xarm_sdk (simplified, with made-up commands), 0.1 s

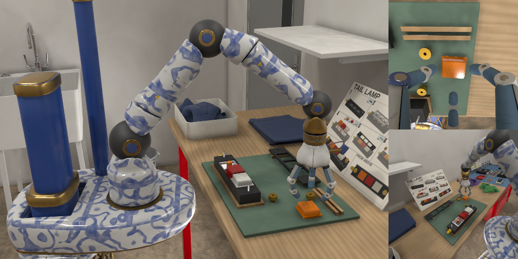R 550 -22 81, 0 0 -100, -28 -96 0, 63, tips 0 -40 147, 35 20 147, -34 20 147. Base. Camera 243 -1056 676, -1 93 -36, 100 0 -3
arm.set_servo_cartesian([550.5, -22.2, 81.4, -179.9, -0.2, -16.5])
arm.set_gripper_position(379)
arm.move_thumb(0.0, -39.6, 147.0)
arm.move_index(34.5, 20.0, 146.8)
arm.move_middle(-34.2, 19.9, 146.7)
base.move(0.0, 0.0, 0.0)

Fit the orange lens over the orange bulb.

arm.set_servo_cartesian([550.5, -22.1, 80.1, -179.9, -0.2, -8.5])
arm.set_gripper_position(386)
arm.move_thumb(0.0, -39.4, 146.7)
arm.move_index(35.1, 20.1, 147.0)
arm.move_middle(-34.9, 20.1, 146.9)
base.move(0.1, 0.0, 0.0)
